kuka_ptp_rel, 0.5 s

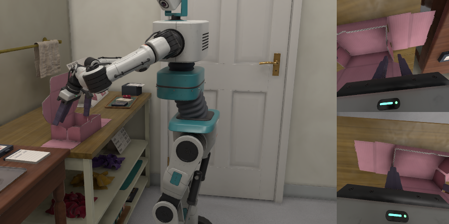R joints 61 5 -70 72 49 -90 59, 532 6 73, 18 0 -98, -1 100 0, 0. L joints 59 48 -74 105 44 -72 59, 554 229 97, 47 1 -88, -2 100 0, 36. Torso joints 389. Base. Camera -331 1634 577, 25 -93 -26, -97 -26 1

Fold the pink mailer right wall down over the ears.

R: PTP_REL {A1 0.00, A2 -0.05, A3 -0.02, A4 -0.10, A5 -0.01, A6 0.03, A7 -0.02}
R: GRIP(0.1)
L: PTP_REL {A1 -2.10, A2 -0.64, A3 -0.22, A4 -1.33, A5 2.57, A6 -0.71, A7 -0.91}
